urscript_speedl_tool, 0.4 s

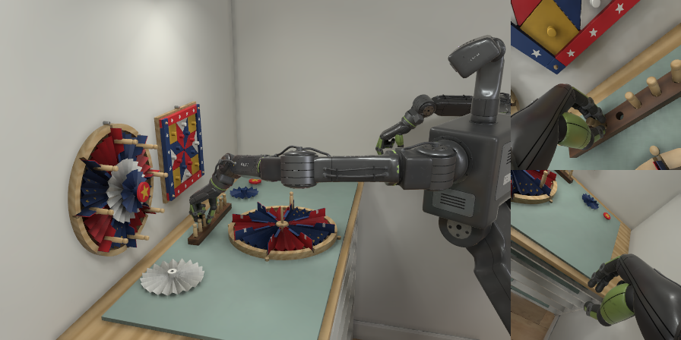R 486 505 1596, -1 100 1, -95 -1 30, 22, tips 15 28 124, 24 66 126, 6 65 125, -10 40 66, -21 39 60. L -179 606 1307, -1 100 0, 95 1 -30, 2, tips 15 -39 124, 24 -54 125, 6 -58 125, -10 -40 60, -21 -40 54. Base. Camera 1511, -1 32 95, 100 3 0

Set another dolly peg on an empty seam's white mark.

speedl(in_tool([0.000, 0.000, 0.000, 0.00, 0.00, 0.00]), a=5) # right
rq_move(195) # right
set_thumb([0.000, 0.000, 0.000]) # right
set_index([0.000, 0.000, 0.000]) # right
set_middle([0.000, 0.000, 0.000]) # right
set_ring([0.000, 0.000, 0.000]) # right
set_little([0.000, 0.000, 0.000]) # right
speedl(in_tool([0.001, 0.003, -0.052, 0.00, 0.00, 0.02]), a=5) # left
rq_move(255) # left
set_thumb([0.000, 0.000, 0.000]) # left
set_index([0.000, 0.000, 0.000]) # left
set_middle([0.000, 0.000, 0.000]) # left
set_ring([0.000, -0.001, -0.003]) # left
set_little([-0.002, -0.005, -0.008]) # left
set_base([0.000, 0.000, 0.000])
